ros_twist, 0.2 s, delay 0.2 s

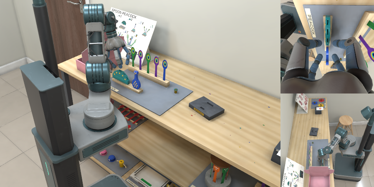R 384 305 136, 6 -34 -94, 82 -52 24, 53, tips 0 -35 158, 35 0 158, 0 36 158, -36 0 158. Base. Camera -448 -992 973, 50 66 -56, 80 -60 -1

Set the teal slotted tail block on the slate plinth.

twist: {linear: {x: 0.001, y: 0.002, z: -0.002}, angular: {x: 0.00, y: 0.00, z: 0.00}}
gripper: {position: 0.053}
thumb: {thumb_x: 0.000, thumb_y: 0.000, thumb_z: 0.000}
index: {index_x: 0.000, index_y: 0.000, index_z: 0.000}
middle: {middle_x: 0.000, middle_y: 0.000, middle_z: 0.000}
ring: {ring_x: 0.000, ring_y: 0.000, ring_z: 0.000}
cmd_vel: {linear: {x: 0.000, y: 0.000}, angular: {z: 0.00}}
